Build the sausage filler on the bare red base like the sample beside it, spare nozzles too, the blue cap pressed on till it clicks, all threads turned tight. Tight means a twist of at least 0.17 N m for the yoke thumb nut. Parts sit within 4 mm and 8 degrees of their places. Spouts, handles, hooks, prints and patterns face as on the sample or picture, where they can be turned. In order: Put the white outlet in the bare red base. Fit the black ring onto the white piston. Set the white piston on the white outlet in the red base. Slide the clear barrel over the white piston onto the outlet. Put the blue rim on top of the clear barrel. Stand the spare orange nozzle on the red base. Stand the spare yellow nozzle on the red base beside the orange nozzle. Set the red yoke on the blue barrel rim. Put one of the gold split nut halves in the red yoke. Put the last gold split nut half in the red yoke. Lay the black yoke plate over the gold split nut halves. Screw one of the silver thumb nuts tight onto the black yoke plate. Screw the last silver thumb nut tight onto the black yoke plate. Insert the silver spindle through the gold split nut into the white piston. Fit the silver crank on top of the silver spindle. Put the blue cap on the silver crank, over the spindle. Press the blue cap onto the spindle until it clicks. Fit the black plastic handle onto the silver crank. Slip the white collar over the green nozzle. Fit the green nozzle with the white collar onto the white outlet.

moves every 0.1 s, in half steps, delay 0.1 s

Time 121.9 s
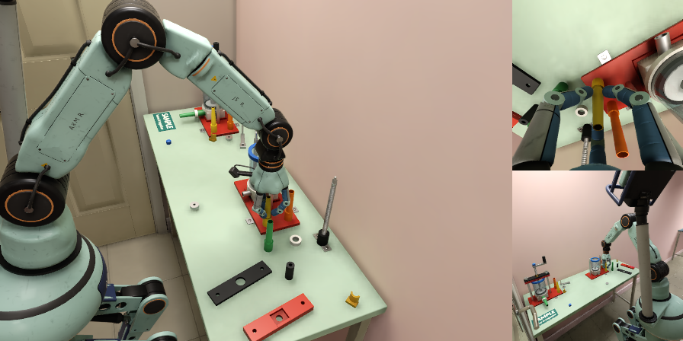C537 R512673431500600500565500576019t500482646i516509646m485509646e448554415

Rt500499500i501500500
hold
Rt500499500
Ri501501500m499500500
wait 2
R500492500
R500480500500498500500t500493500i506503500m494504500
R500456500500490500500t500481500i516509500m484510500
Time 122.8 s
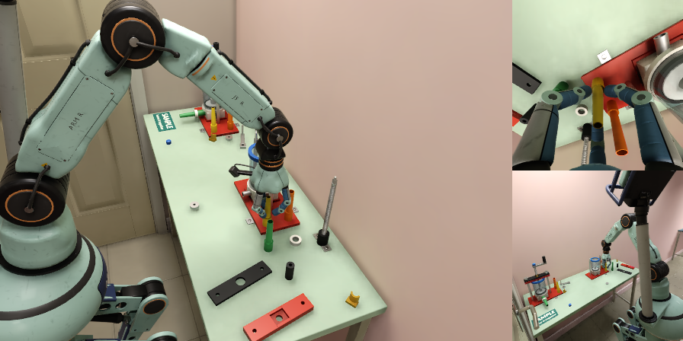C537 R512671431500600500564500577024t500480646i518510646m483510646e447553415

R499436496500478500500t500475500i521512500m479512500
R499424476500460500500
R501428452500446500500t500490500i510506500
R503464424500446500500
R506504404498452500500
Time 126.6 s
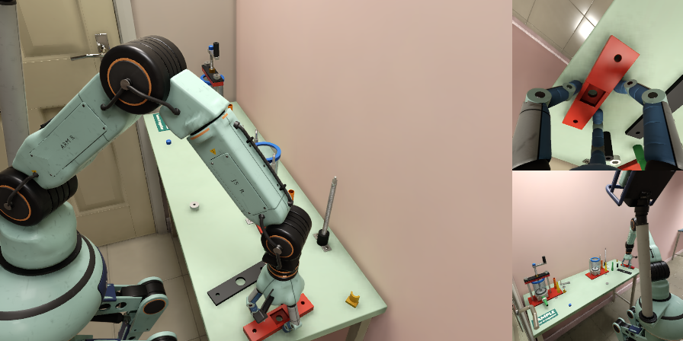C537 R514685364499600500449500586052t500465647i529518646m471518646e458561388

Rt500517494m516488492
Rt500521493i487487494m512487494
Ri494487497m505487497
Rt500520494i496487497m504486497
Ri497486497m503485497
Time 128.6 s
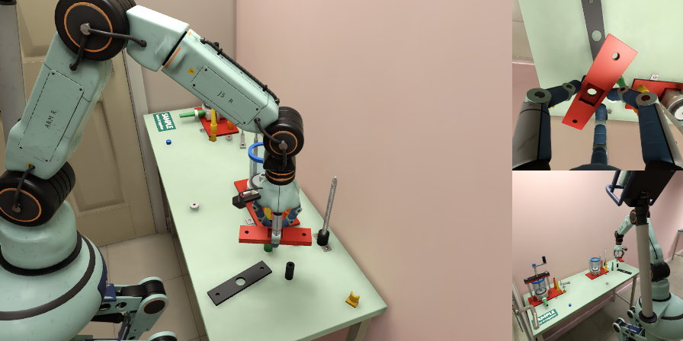C537 R514652401500600499516501599036t500465647i515515643m484515643e438545405

R498446599502542500500
R498448597500542500500
R498448597500542500500
R498448599502544500500i501490499m499489499
R498448599502544500500
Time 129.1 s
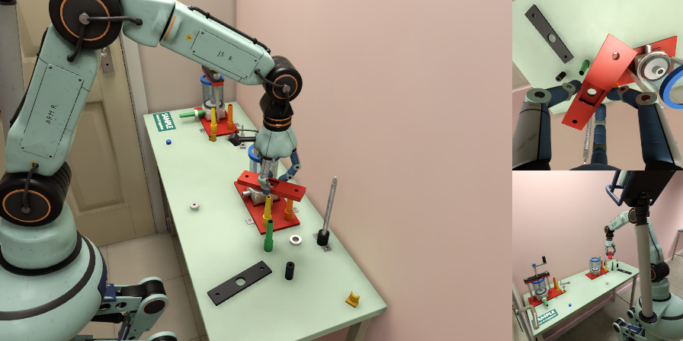C537 R513638428500600499553501585036t500465647i516515643m484515643e434544411

R498448599502542500500
R498448599500542500500
R498452597500542500500i503491499m498490498
R498464597502544502500t500516495i504491499m497490498
R500508569502546502500m497490499
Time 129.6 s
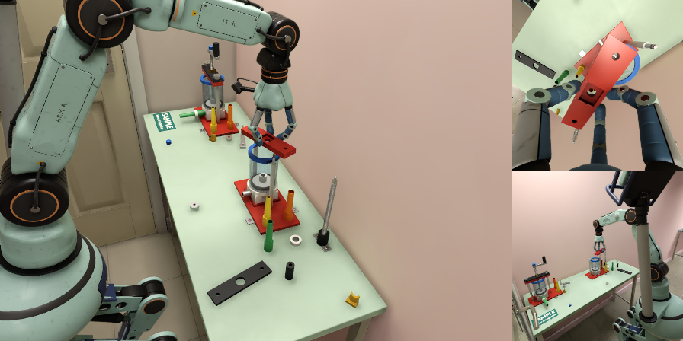C537 R513624454499600498582502558036t500464647i516514643m484514643e437547419

R500546540502546500500
R500548514500530500500t500517495i502490499m499489499
R500528502500512500500i501489498m500488497
R500514500
Rm499489498
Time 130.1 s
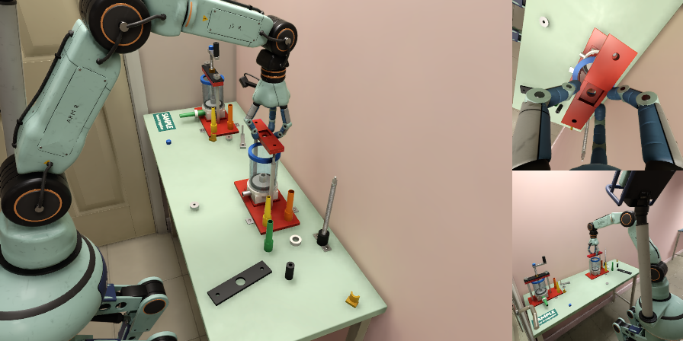C537 R513633462498600499594502533036t500464647i516514643m484514643e440549422

Ri502490499m498489499
hold
hold
R502498500503500505500
R504500501505500509500i503490499m497489499
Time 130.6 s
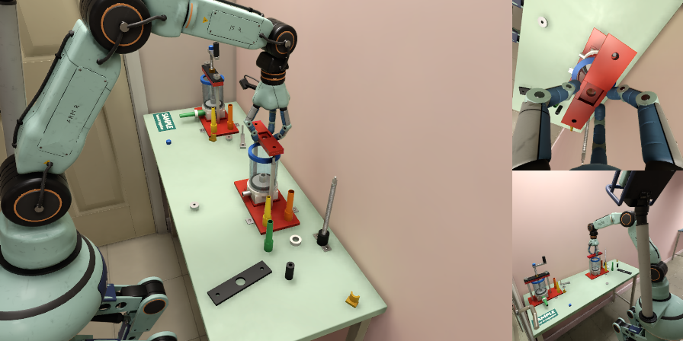C537 R513633462498600499594502533036t500464647i516514643m484514644e440550422

R502504500
R500506500502500502500t500517495i504491499m496490499
R498504500t500516495
R500506498m496491499
R500508500
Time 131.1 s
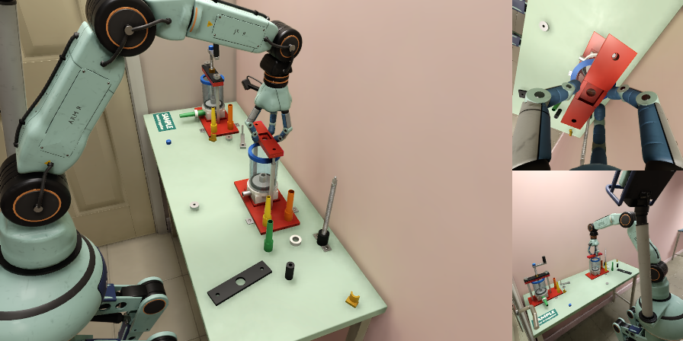C537 R513635462494600501594505533037t500464647i517514643m483514644e442551422

R500510500t500517494i502490498m498490498
R500508500t500519494i501489498m500489497
R500508500i500488498m501488497
R500508500t500521493i498487497m502487497
R500508500m502487497
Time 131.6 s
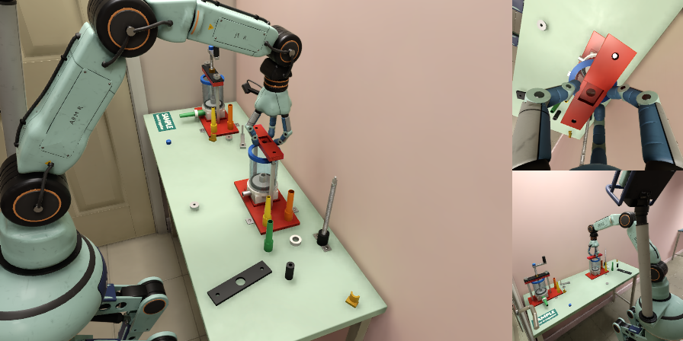C537 R513637462494600501594505533037t500464647i517513643m483513643e442551422

R500508500
R500508500m501487497
R500508500
R500508498t500520493i500488497m500488497
R498508498
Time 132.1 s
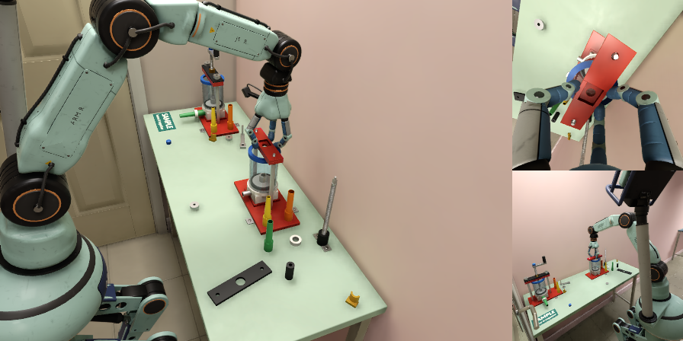C537 R513640463494600501594505533037t500463647i517513643m483513643e443552422

R498508500
R500508500
R500508500
Rt500522493i499487497m500487497
hold
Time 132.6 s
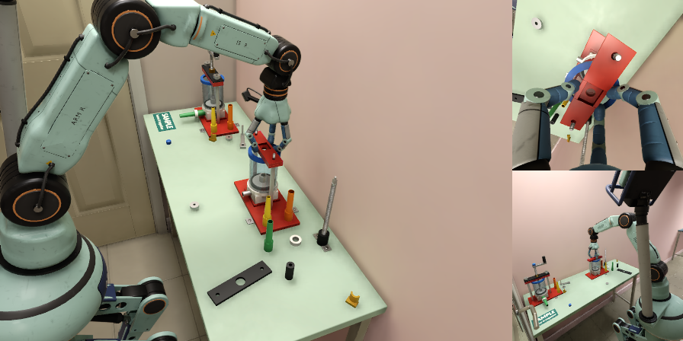C537 R513642462494600501594505533037t500463647i517513643m483513643e444552423

R500498500t500523492i498487497m501486497
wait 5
R500500500t500512497i498495499m502495499
Rt500499500i499500500m501500500
Rt500498500i502501500m498501500
Rt500496500i504501500m496501500
Rt500494499i513505501m487505501
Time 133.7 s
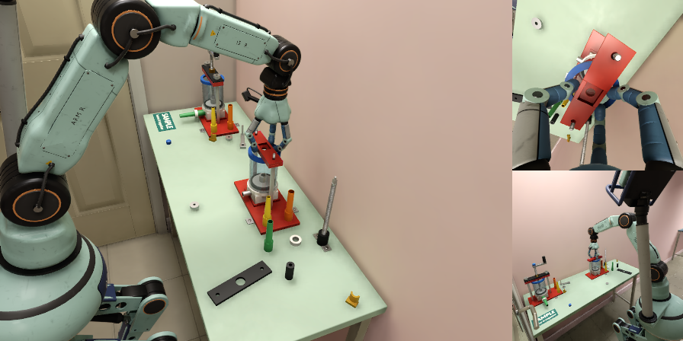C537 R513642462494600501594505533041t500460647i518515643m482515643e444552423

Ri517506502m483506502
Rt500499500i514505503m486505503
Rt500504500i508502502
hold
Rm498500501
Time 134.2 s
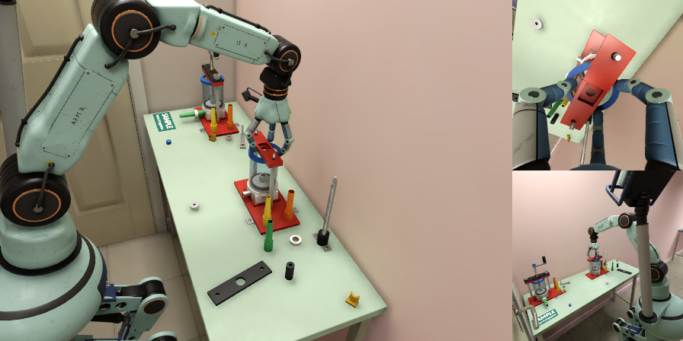C537 R513642462494600501594505533063t500459647i534520646m467520646e444552423

R500502500m498500501
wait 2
R500496500m497500501
R500486500t500506500i495498500m504497500
R500468500500498500500t500512500i490495500m510494500
R501450494500494500500t500512500m511494500
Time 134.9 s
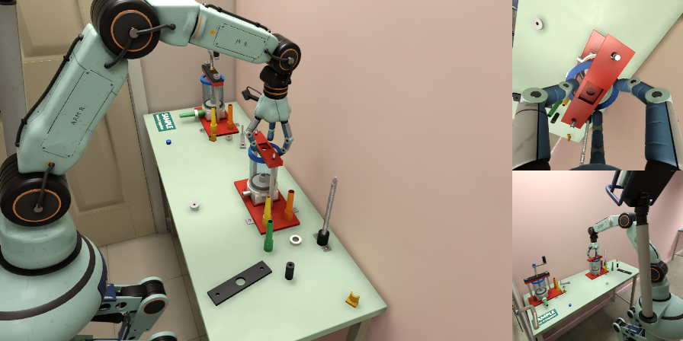C537 R513640462494600501594505534059t500463647i532519646m467519647e443551422

R512448469500490500500t500507500m507496500
R529454441500488500500t500505499i494496499m507496498
R540476419500488498500t500503500i497498500m503498500
R546496406498488498500t500505498i495497498m507496497
R548508402498490500500t500511496i488493495m514492494
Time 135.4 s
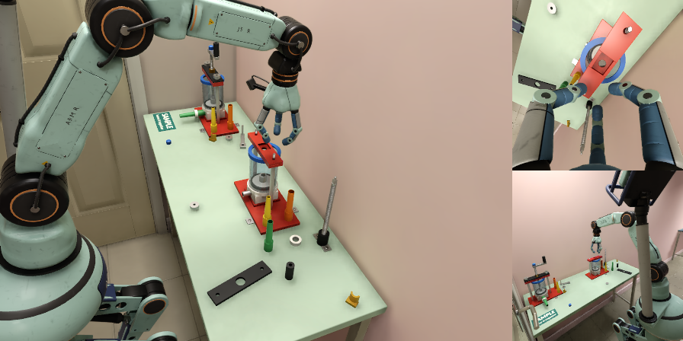C537 R520629449495600501590504543035t500474646i523513646m478512646e443550417

R551510400498490500500t500502499i498499499m503499499
R548510402498488498500t500505499i493496498m506497498
R546510404498488498500t500494503i506503504m492505504
R546510404498488498500i505503503
R548510402500490498500
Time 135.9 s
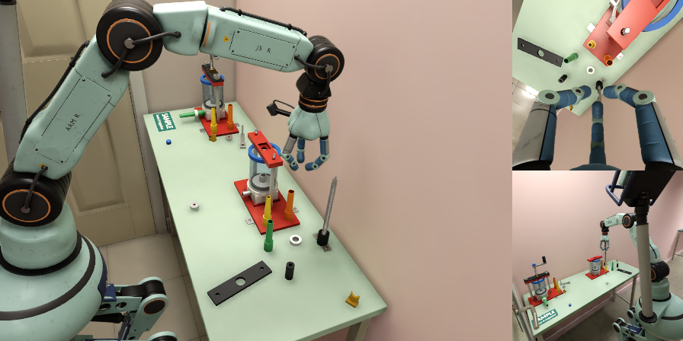C537 R533632422496600500585503552024t500479645i517510645m484509645e451555409

R548510404500490498500
R548510404498488498500
R549510400498488498500
R549510400498490498500
R548512402498488498500
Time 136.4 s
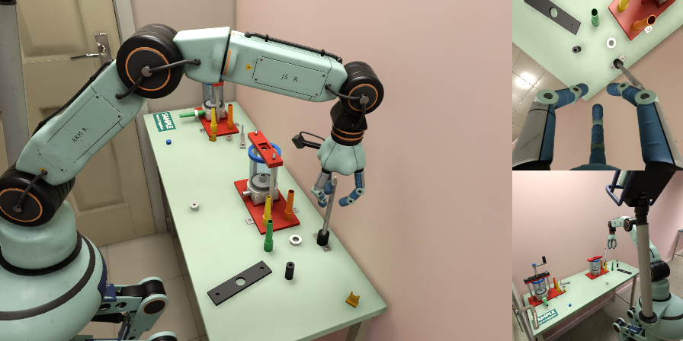C537 R546635395497600500579502561033t500475647i521512647m479512646e462565399

R548520406498488498500
R542542415500488498500
R534566432500486498500
R520588458498486498500
R509604481499488496500
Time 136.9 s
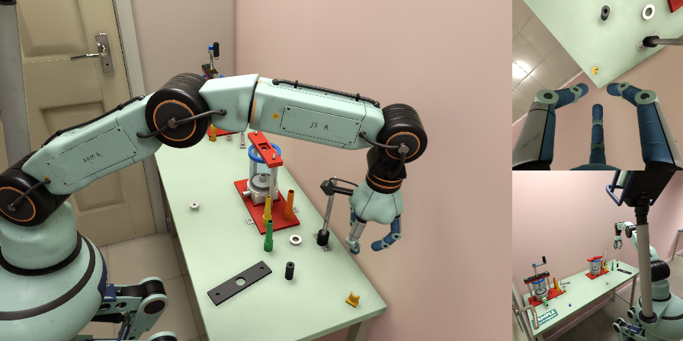C537 R557646373498600500571501570033t500475647i521512647m479512646e473580388

R503606496501488496500
R500604500500490498500
R502584502500492498500
R500564502500494500500
R500542500
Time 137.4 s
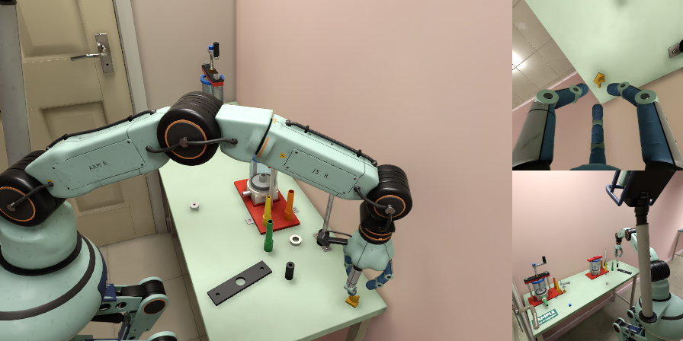C537 R557672372500600501564500576033t500475647i521512647m479512646e476586388

R500524500
hold
hold
R500500500
hold
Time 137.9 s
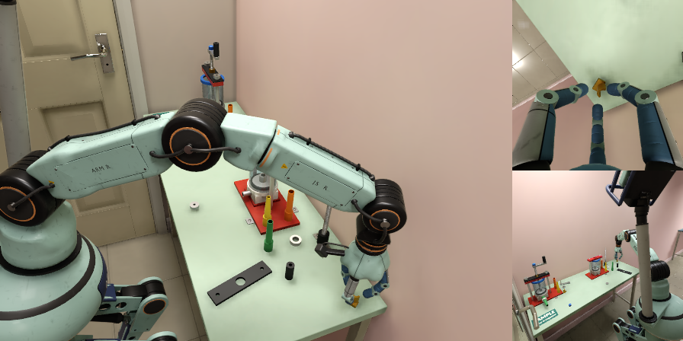C537 R557677372500600500564500577033t500475647i521512647m479512646e476588388

hold
R500506500
R498512500
R498520500
R500522500
R500520500
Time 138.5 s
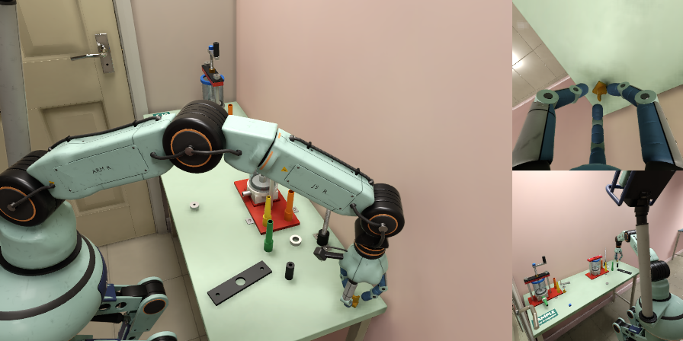C537 R557681372500600500564500577033t500475647i521512647m479512646e477589388

R500512500
R500506500
hold
Rt500505500i496498500m504498500
hold
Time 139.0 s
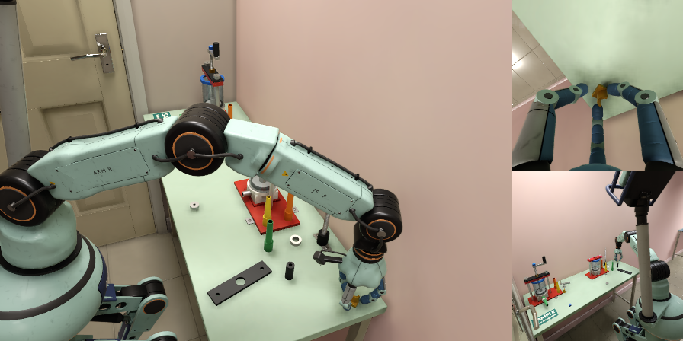C537 R557683372500600500564500577032t500476647i521512647m479512647e477590388

Rt500505500i496497500m504498500
Rt500504500i496497500m504497500
Rt500502499i497498499m503498499
Rt500503498i495497497m505497497
hold
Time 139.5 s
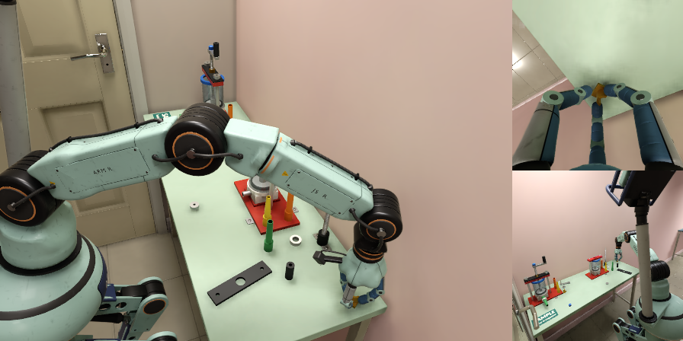C537 R557682372500600500564500577021t500482646i517509646m483509646e477590388

Rt500504499i494497498m506497498
hold
hold
Ri494499498m506499498
hold
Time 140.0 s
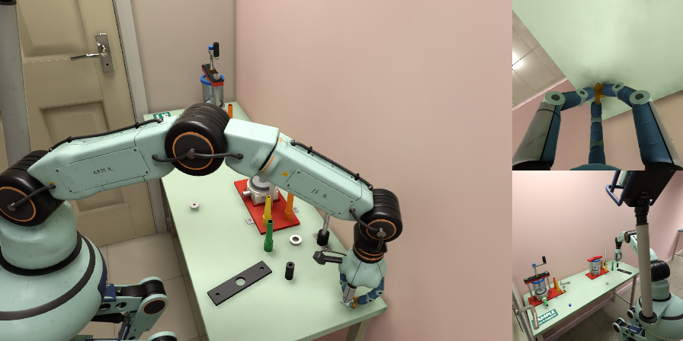C537 R557682372500600500564500577017t500486645i517507646m483507646e477590388

R500498500
R500494500
R500486500
R500466500500496500500
R500446500500492500500
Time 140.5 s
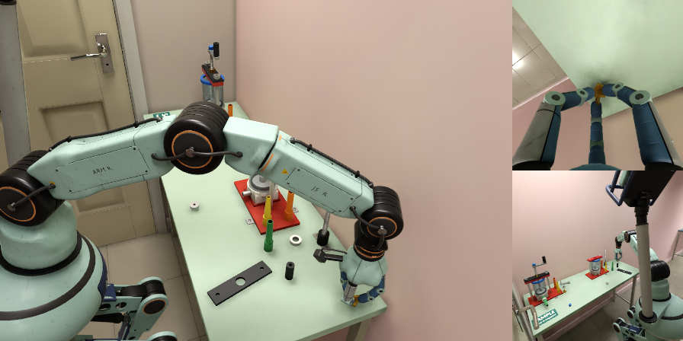C537 R557679372500600500563500577017t500486645i517507646m483507646e477588388

R500424500500488500500
R498406500498482500500
R498396502498480500500
R495394507500478500500
R486398524500476500500
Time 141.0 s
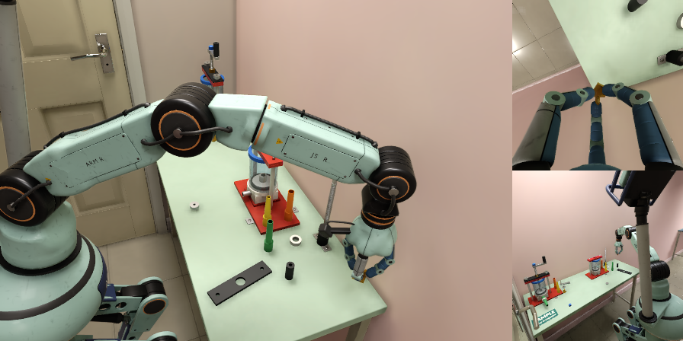C537 R557654372500600500550500587017t500486645i517507646m483507646e472579389

R475412547500474502500
R464434570500474502500
R456456585500476500500
R450470594500478500500
R450476596500478502500
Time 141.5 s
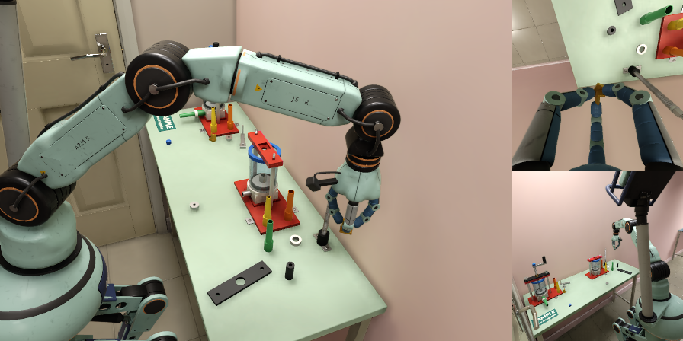C537 R547637391501600499529500596017t500486645i517507646m483507646e460563399

R450476596500478502500
R450476594500478500500
R450476596500478500500
R448478596500480502500
R451478592500480502500
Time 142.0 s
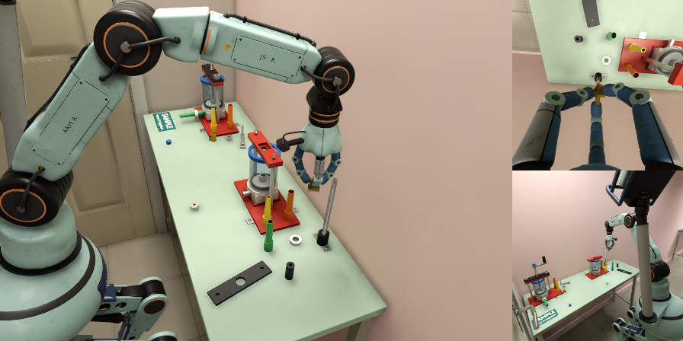C537 R533631417501600498508502600017t500486645i517507646m483507646e448552409

R451476592500478500500
R450476596500478500500
R450478594500480500500
R452478594502480500500
R450480594502480502500
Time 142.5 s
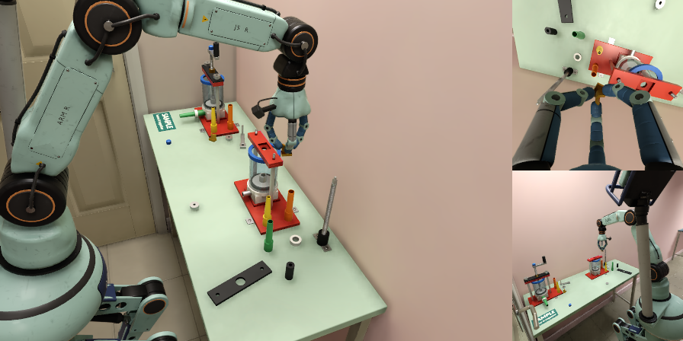C537 R519625443502600498488502599017t500486645i517507646m483507646e438546415

R453496588500478502500
R461516577500474500500
R475538547500478500500
R492552517502486500500
R500542502502492500500
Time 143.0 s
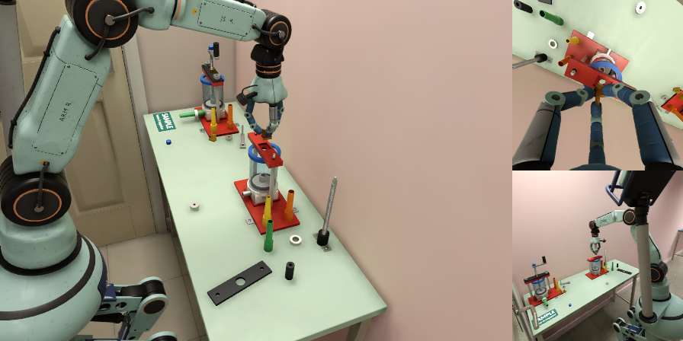C537 R511631459502600498470503595017t500486645i517507646m483507646e436547419

R500524498
R500510500
hold
R500500500
hold
hold
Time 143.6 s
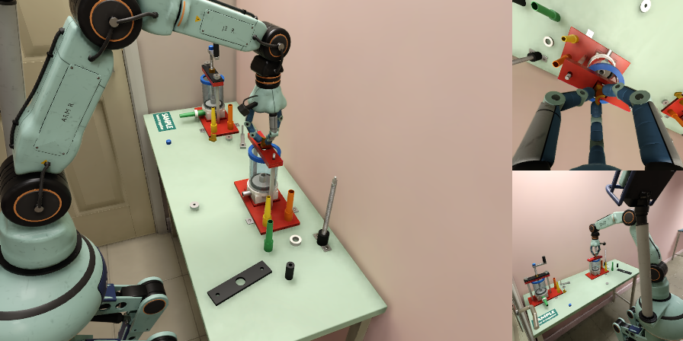C537 R511634459502600498468502595017t500486645i517507646m483507646e437547420

hold
R500500500496500501500
R500502502492498501500
R502504502
R500506500
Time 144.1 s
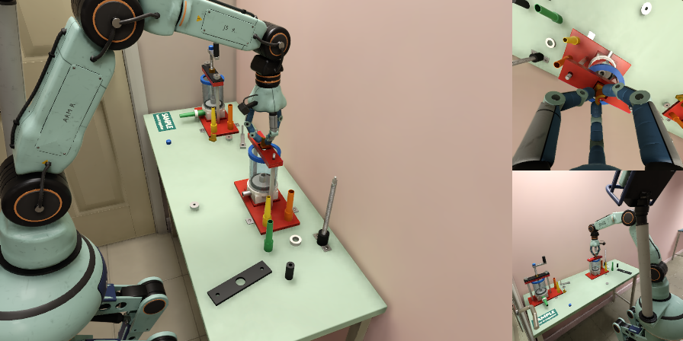C537 R511634459501600495467506594017t500486645i517507646m483507646e437548421

R500508500
R500508500
R500508500
R500510500
R500510500
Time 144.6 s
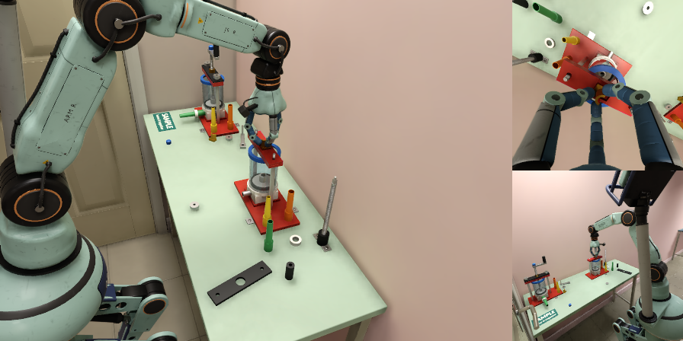C537 R511637459501600495467506594017t500486645i517507646m483507646e438548421

R500508500
hold
hold
R501502496
R503502494t500498501i497501499m503501499
Rt500493501i501503500m499503500
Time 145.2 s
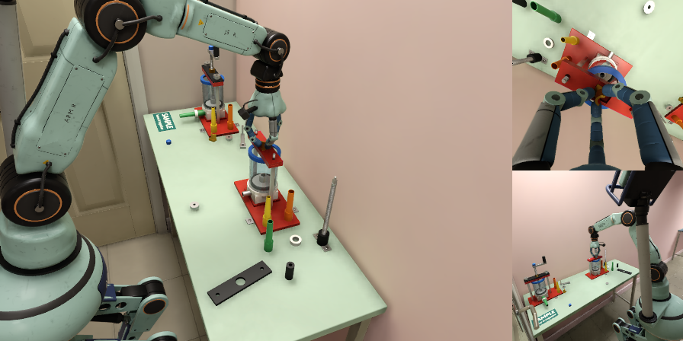C537 R511638459501600495467505594017t500486645i517507646m483507646e438548421

Rt500491502i505505501m495504501
Rt500492501m494504501
hold
hold
hold
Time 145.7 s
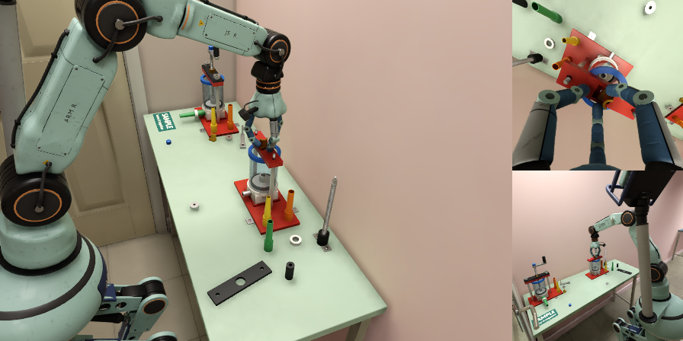C537 R511638459501600495467506594030t500476646i520512647m480512646e438548421

hold
R501490496
R501478494500502500500t500498500i502501500m498501500
R499452496500510500500
R493436505500520500500t500499500
R476458539502524500500
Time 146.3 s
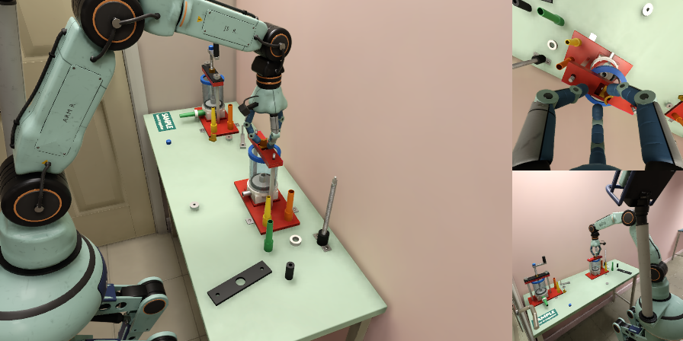C537 R511630458501600495472506596034t500475646i521513647m478512646e436547420

R459494575502522502500
R450516596502520502500
R450524598502520500500
R450526594502520500500
R450526594502520500500
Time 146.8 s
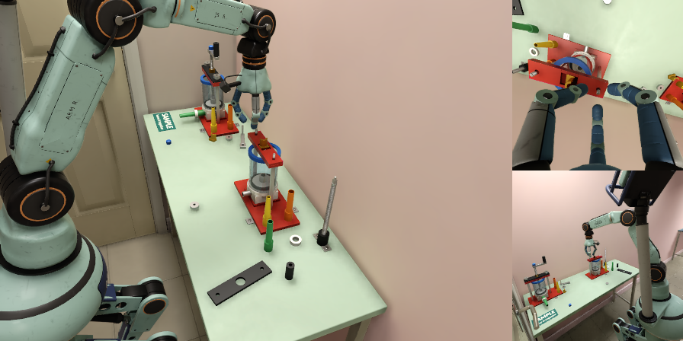C537 R499631479500600495493505600034t500475646i522513647m478513646e435549428

R450526594502522500500
R451524592502522500500
R450526594504520501500
R450526596504520501500
R450524594502520500500
